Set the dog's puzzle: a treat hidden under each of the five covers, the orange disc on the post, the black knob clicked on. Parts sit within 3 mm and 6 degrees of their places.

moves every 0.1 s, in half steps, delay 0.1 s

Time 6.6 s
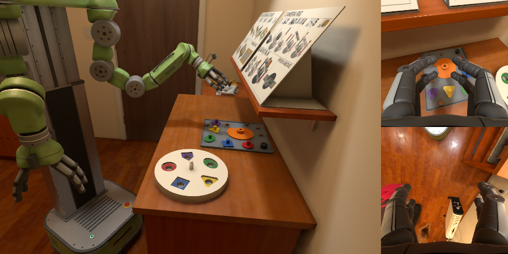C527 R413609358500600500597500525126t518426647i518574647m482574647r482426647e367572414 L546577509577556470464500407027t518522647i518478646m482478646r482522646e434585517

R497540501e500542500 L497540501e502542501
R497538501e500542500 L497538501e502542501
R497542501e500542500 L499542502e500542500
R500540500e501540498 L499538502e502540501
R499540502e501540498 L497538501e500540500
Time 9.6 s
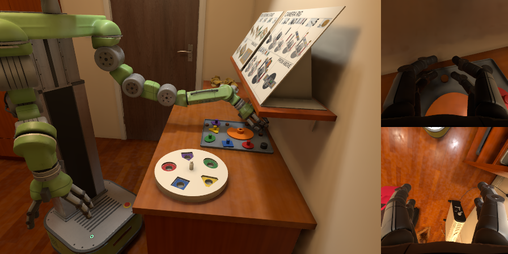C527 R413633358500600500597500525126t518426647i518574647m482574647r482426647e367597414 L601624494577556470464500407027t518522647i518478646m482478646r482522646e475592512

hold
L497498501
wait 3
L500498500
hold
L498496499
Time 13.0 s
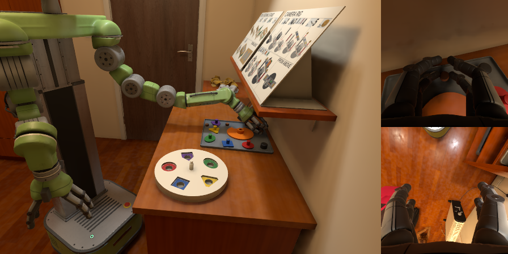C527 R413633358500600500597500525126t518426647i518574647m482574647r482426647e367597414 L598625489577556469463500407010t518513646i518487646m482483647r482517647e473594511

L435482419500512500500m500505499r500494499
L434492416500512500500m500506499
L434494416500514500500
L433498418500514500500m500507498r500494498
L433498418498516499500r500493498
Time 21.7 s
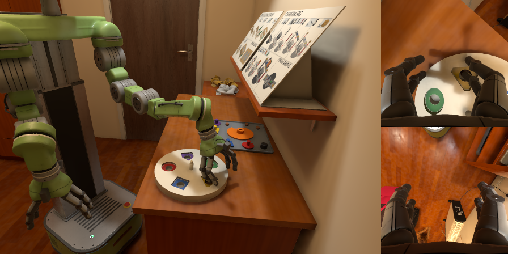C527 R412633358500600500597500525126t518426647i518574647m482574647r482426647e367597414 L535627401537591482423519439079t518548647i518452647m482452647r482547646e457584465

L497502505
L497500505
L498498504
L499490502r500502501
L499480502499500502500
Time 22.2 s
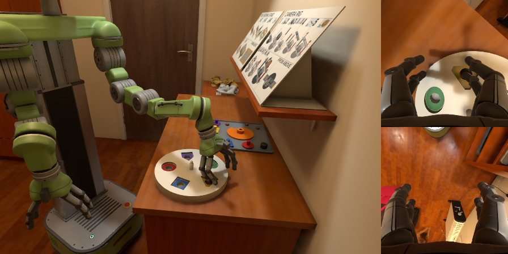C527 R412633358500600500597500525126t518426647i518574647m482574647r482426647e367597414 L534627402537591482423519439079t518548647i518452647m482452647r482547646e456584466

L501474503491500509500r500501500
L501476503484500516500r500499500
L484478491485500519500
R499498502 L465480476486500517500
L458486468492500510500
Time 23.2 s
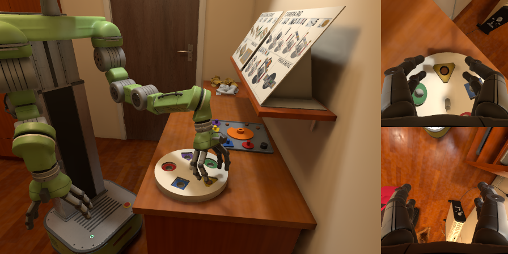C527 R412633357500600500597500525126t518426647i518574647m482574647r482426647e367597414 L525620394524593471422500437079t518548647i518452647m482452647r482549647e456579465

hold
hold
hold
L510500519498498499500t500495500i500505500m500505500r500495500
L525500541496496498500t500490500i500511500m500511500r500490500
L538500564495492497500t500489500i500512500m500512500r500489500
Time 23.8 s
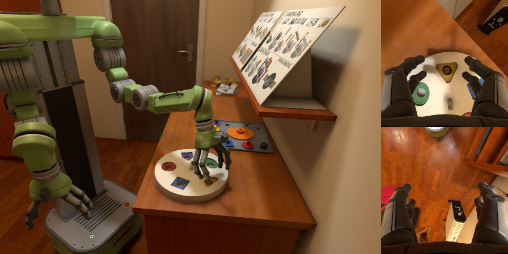C527 R412633357500600500597500525126t518426647i518574647m482574647r482426647e367597414 L527620397524592470423500437075t518545647i518454647m482454647r482546647e457580466

L549500581494488494500t500490500i500512500m500512500r500489500
L554502589492486493500t500489500i500512500m500512500r500488500
L555500591491484491500t500488500i500512500m500512500r500488500
L556500590491484491500t500489500i500511500m500511500r500487500
L554500589491484491500t500496499i500506499m500506499r500494499
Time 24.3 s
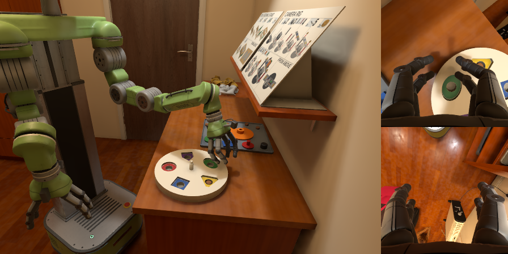C527 R412633358500600500597500525126t518426647i518574647m482574647r482426647e367597414 L542620419534588468431500428038t518527647i518473647m482473647r482529647e458587478

L554500589492482489500t500498500i500502500m500502500
L553500591492480489500t500498499i500502499m500502499r500497499
L553500591492480486500t500493498i500508498m500508498r500491498
L554502589492480486500t500499500i500501500m500501500r500499500
L554502589493480487500t500496499i500506499m500506499r500495499
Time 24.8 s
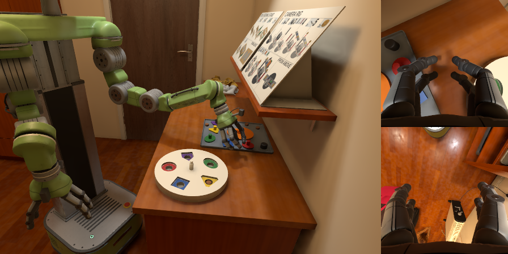C527 R413633358500600500597500525126t518426647i518574647m482574647r482426647e367597414 L558621444548581468445500417024t518520645i518480645m482480645r482520646e459592490

L553500591493480487500t500502501i500497501m500497501r500503501
L553500591492480485500
L552502588492478485500
L552502588494480485500
L552500588497480485500
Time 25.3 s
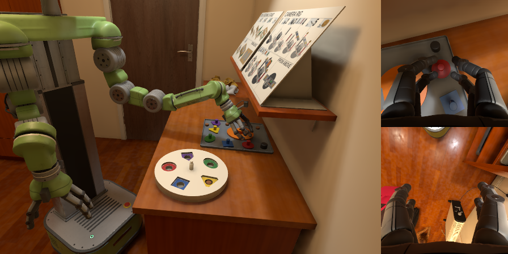C527 R413633358500600500597500525126t518426647i518574647m482574647r482426647e367597414 L574621468563572473461499408027t518521646i518479646m482479646r482522646e461596500

L553500591497480485500
L552500588496482486500
L552502588496482486500
L552502588498482487500
L552502588498484487500
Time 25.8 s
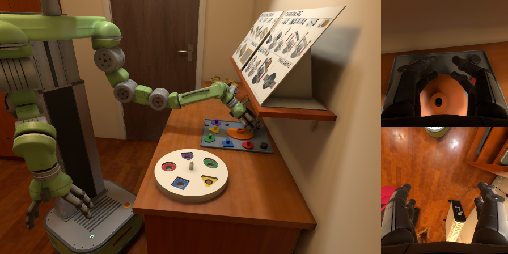C527 R413633358500600500597500525126t518426647i518574647m482574647r482426647e367597414 L589622493576563483478499402027t518522646i518478646m482478646r482522646e465597508

L551502582500486488500
L542504569500488491500
L533504552499492493500
L519508531500496496500
L508508515
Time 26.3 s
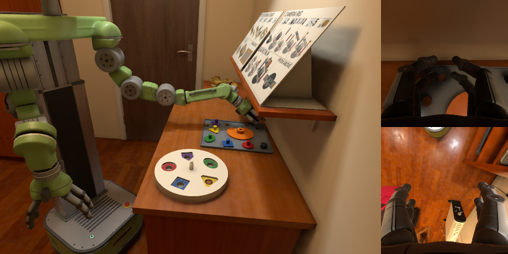C527 R413633358500600500597500525126t518426647i518574647m482574647r482426647e367597414 L602623513582557490488500401027t518522646i518478646m482478646r482522646e473593515

hold
L498498499
hold
hold
hold
hold
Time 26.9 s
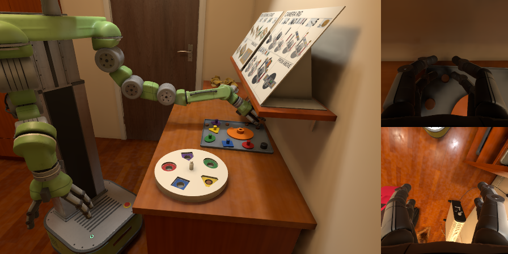C527 R413633358500600500597500525126t518426647i518574647m482574647r482426647e367597414 L602625514582556490488500401027t518522646i518478646m482478646r482522646e474592516

L496496498
hold
L496496498
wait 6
L499514497
L502530496
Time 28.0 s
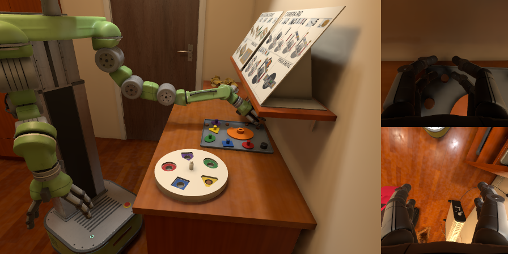C527 R413633358500600500597500525126t518426647i518574647m482574647r482426647e367597414 L602624513582556490488500401027t518522646i518478646m482478646r482522646e474592515

L501534498
L498528499t500498500i500502500m500502500r500498500
L496516500t500496500i500504500m500504500r500496500
Lt500496500r500496500
L497500501500498500500t500496500i500504500m500504500r500496500
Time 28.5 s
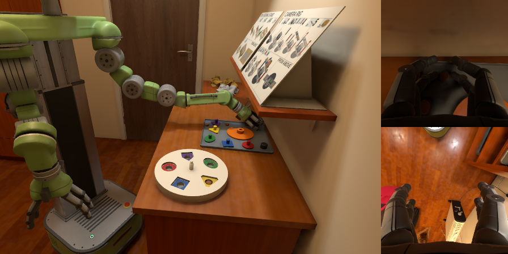C527 R413633358500600500597500525126t518426647i518574647m482574647r482426647e367597414 L603632513582556490488500401024t518520646i518480646m482480646r482521646e474594515

Lt500496500i500504500m500504500r500495500
L498500499i500504500m500504500
L498496499t500498499i500503499m500504499r500496499
L493478496t500496498i500507497m500509496r500491496
L485458490t500493497i500511495m500514494r500486494
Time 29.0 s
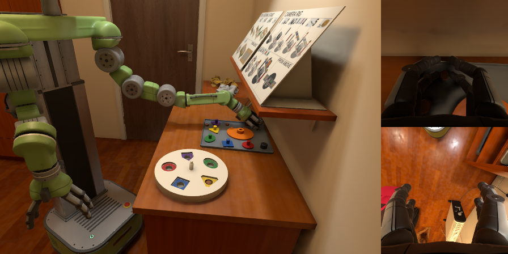C527 R413633358500600500597500525126t518426647i518574647m482574647r482426647e367597414 L603632513582556491489500401013t518514646i518485646m482483647r482518647e474594515

L463448471
L438454450500502500500t500496498
L423468437500504500500
L418480433
L417490432500504500500
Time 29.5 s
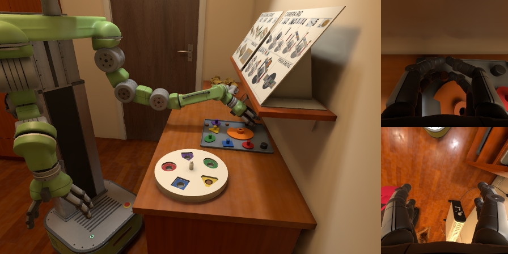C527 R413633358500600500597500525126t518426647i518574647m482574647r482426647e367597414 L591621503582556490488500401000t518508643i518494642m482484646r482516646e463599511

L417496432
L417500432500504500500
L415498431498504499500
L415498431498504499500
L417500432500504500500
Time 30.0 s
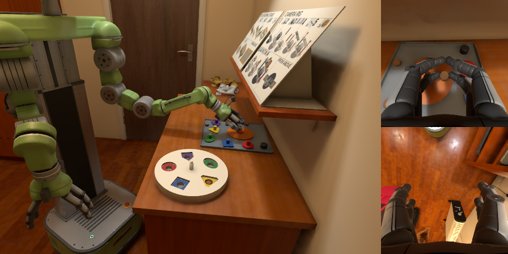C527 R413633358500600500597500525126t518426647i518574647m482574647r482426647e367597414 L568620485582556488485500401000t518508643i518494642m482484646r482516646e444608506

L417500432500504500500
L417500430500506500500
L417498430
L415500431499504502500
L415500431499504502500
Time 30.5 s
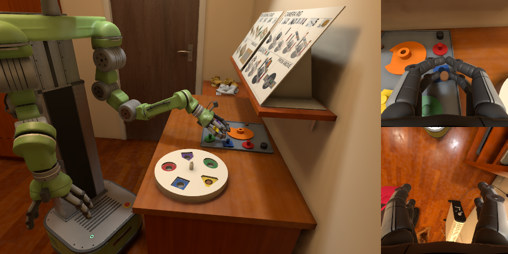C527 R413633358500600500597500525126t518426647i518574647m482574647r482426647e367597414 L545620466582555485482500402000t518508643i518495642m482484646r482516646e427612504

L417498432500504500500
L417500432500504500500
L417502432500504500500
L417500432499504502500
L419500435499504502500
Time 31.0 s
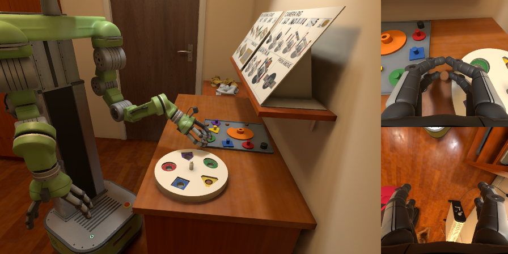C527 R412633358500600500597500525126t518426647i518574647m482574647r482426647e367597414 L522620447581556483479501402000t518508643i518495642m482484646r482516646e416613505

L432502445
L450506459500502500500
L468510476
L483512489
L493508496
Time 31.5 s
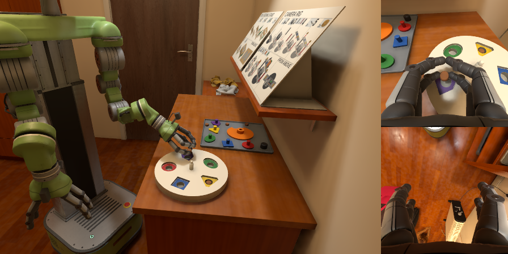C527 R412633358500600500597500525126t518426647i518574647m482574647r482426647e367597414 L506622434581556481477500403000t518508643i518495642m482484646r482516646e413614505

hold
hold
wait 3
L501500503
hold
hold
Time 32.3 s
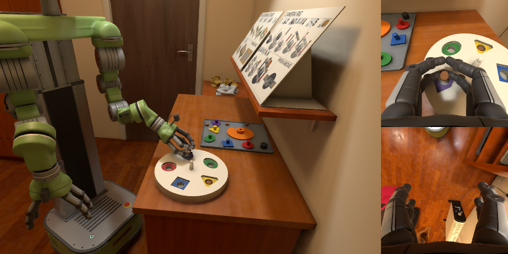C527 R412633358500600500597500525126t518426647i518574647m482574647r482426647e367597414 L506623434581556481477500403000t518508643i518495642m482484646r482516646e413614505

hold
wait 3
L495508502
L492514502500502500500t500499500i500501500
L494510503t500503501i500497501m500508497r500492497
Lt500509502i500490503m500500499r500500499
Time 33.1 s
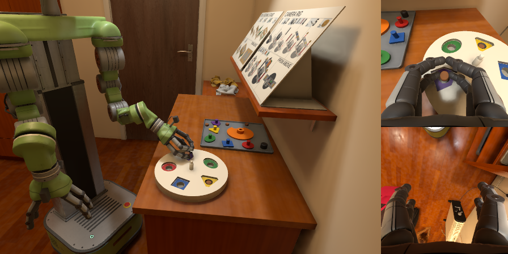C527 R412633358500600500597500525126t518426647i518574647m482574647r482426647e367597414 L505625434580556480476500403000t518509643i518494642m482484646r482516646e412614506

Lt500513503i500485504m500495501r500505501
Li500486504m500494501r500505501
Lm500494501r500505501
Lm500497501
Lm500499500r500501500
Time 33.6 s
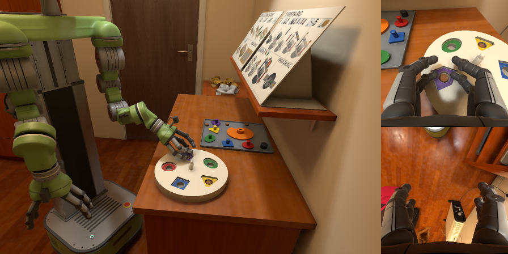C527 R412633358500600500597500525126t518426647i518574647m482574647r482426647e367597414 L505625434580556480476500403026t518521646i518479647m482478647r482522647e412615506

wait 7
L508484507498498499500
L520472518
L544474536499494502500
L565484552501488503500
L577492560501486503500
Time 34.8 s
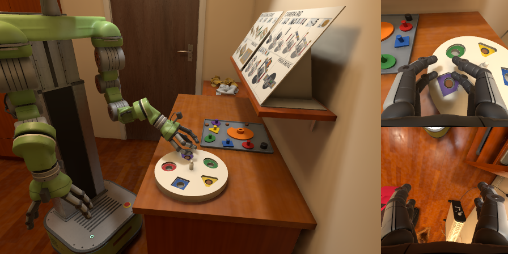C527 R412633358500600500597500525126t518426647i518574647m482574647r482426647e367597414 L510621438581556482478499402027t518522646i518478647m482478647r482522647e414614505

L579496564501484503500
L579498564501482503500
L577500563502480501500
L576500566499480502500
L571500571499480502500
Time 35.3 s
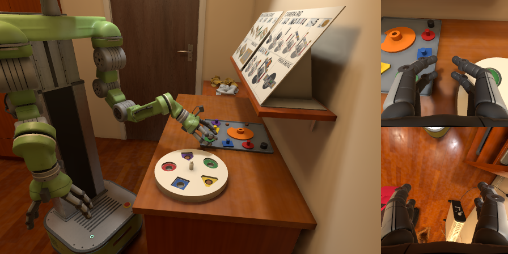C527 R412633358500600500597500525126t518426647i518574647m482574647r482426647e367597414 L532620455581559495494500400027t518522646i518478647m482478647r482522647e423611501

L568502576501480503500
L563502580501478503500
L554500584501478503500
L548500588501478503500
L539502592499480502500
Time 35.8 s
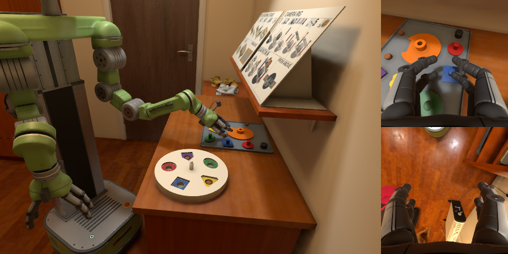C527 R413633358500600500597500525126t518426647i518574647m482574647r482426647e367597414 L550621476579561510513500401027t518522646i518478647m482478647r482522647e435608500

L530502596499480502500
L522500598499480502500
L514500599501482503500
L512500600501484503500
L510502594499486502500
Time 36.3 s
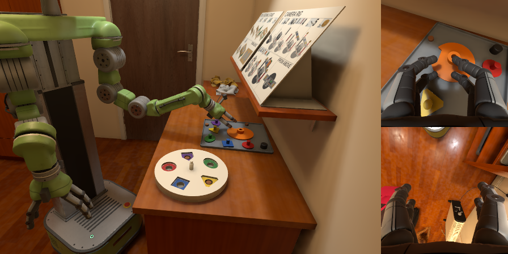C527 R413633358500600500597500525126t518426647i518574647m482574647r482426647e367597414 L559622503574563524531500405027t518522646i518478647m482478647r482522647e441607504

L507506579500488500500
L504506559500492500500
L501508535500496500500
L500510516
hold
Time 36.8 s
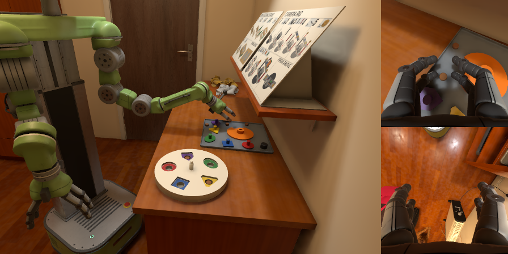C527 R413633358500600500597500525126t518426647i518574647m482574647r482426647e367597414 L561624522571564530539499408027t518522646i518478647m482478647r482522647e443606509

hold
hold
hold
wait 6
L498504499500504500500t500498499i500504499m500503499r500497499
L499512497500510500500t500494499i500509498m500508498r500491498
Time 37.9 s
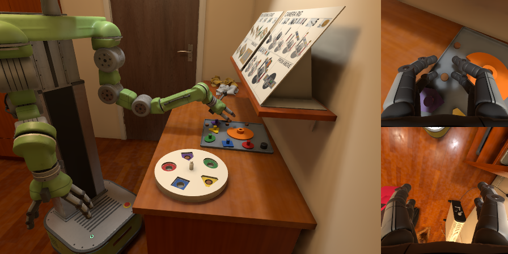C527 R413633358500600500597500525126t518426647i518574647m482574647r482426647e367597414 L561625523570564530539500408027t518522646i518478647m482478647r482522647e443607509

L501518498500516500500t500499499i500503499m500502499r500497499
L501522498500518500500t500496499i500507498m500507498r500493498
L498526499500512500500t500502501i500496501m500497501r500503501
L497524501t500500501i500500501m500499501r500500501
L498512499t500498502i500501502m500498502r500499502
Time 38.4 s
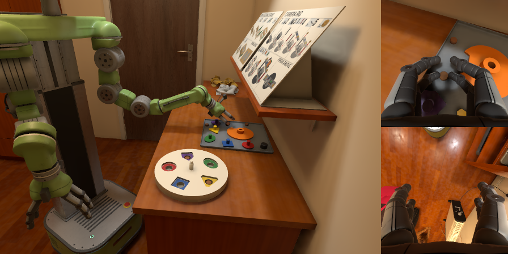C527 R413633358500600500597500525126t518426647i518574647m482574647r482426647e367597414 L561630522573564522528500404017t518518645i518485645m482484645r482516645e441609511

Lt500496501i500503501m500498501r500502501
Lt500499500i500501500m500500501r500500501
L499502502t500498498i500504498m500506498r500495498
Lt500495497i500509496m500511496r500490496
L500498500t500492496i500513494m500515494r500485494
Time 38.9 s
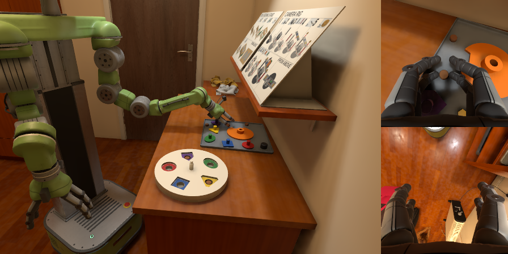C527 R412633358500600500597500525126t518426647i518574647m482574647r482426647e367597414 L561632522574564521528500404014t518516646i518485646m482481646r482517647e440609511

L497482494m500513495
L493466483500502500500i500505498r500487495
L485460457500510500500t500499500
L474468431500516500500t500505502i500493503m500503499r500497499
L469476415500522500500t500506502i500492503m500502499r500498499
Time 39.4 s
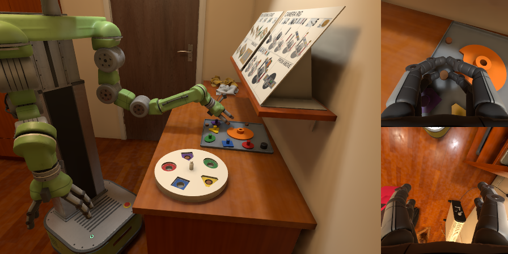C527 R413633358500600500597500525126t518426647i518574647m482574647r482426647e367597414 L560626517574565519525500403000t518510643i518496642m482483645r482516646e440608510

L468484408500526500500t500501501i500497501m500507498r500492498
L468492408500528500500t500495498i500506497m500513495r500487495
L468496408500530500500
L468496408498532499500r500487495
L467494409498532499500i500502499
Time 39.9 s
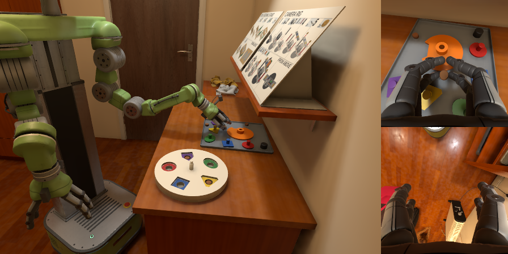C527 R413633358500600500597500525126t518426647i518574647m482574647r482426647e367597414 L552623491577564501501501400000t518509643i518495642m482483645r482515646e433609506

L469496410500534500500t500499500
L470496409499534502500
L468496408499534502500
L467496409500536500500
L469496410498534499500
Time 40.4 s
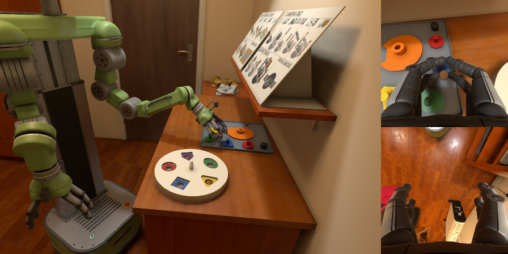C527 R413633358500600500597500525126t518426647i518574647m482574647r482426647e367597414 L543622465573564477470500405000t518509643i518495642m482483645r482515646e430609504

L469496410497532501500
L467496409499532502500
L470496409500530500500
L470496409498528499500
L469498415498524499500
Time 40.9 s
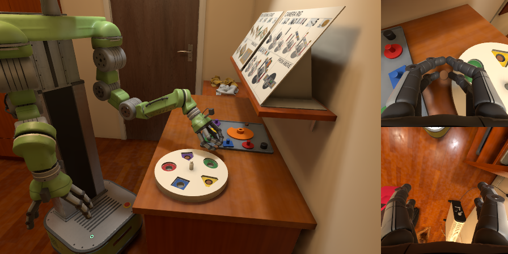C527 R413633358500600500597500525126t518426647i518574647m482574647r482426647e367597414 L534621439563564457443501418000t518509643i518495642m482483645r482515646e431608500

L474500431500518500500e511500481
L482502449499512502500e510502482
L489506471499508502500e505502491
L493508487e501502498
L497506496e500502500
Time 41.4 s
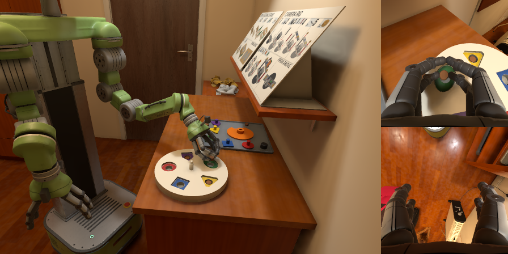C527 R412633358500600500597500525126t518426647i518574647m482574647r482426647e367597414 L528622422555565448431500427000t518509643i518495642m482483645r482515646e433608495

Le500502500
hold
hold
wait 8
L498508504e494492506
L495514504m500512496e492496507
